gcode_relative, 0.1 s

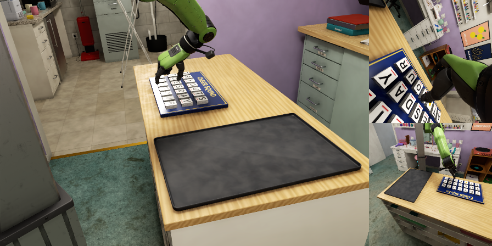R 149 -653 973, 45 -16 -88, 38 92 3, 43, tips 15 7 125, 14 87 126, 7 43 74, -10 40 66. Base. Camera -640 -8 1344, 65 -59 -48, -69 -72 -7

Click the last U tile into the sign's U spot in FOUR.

G91 G1 X3.3 Y11.4 Z4.7 A2.5 B-0.8 C2.1 S60.4
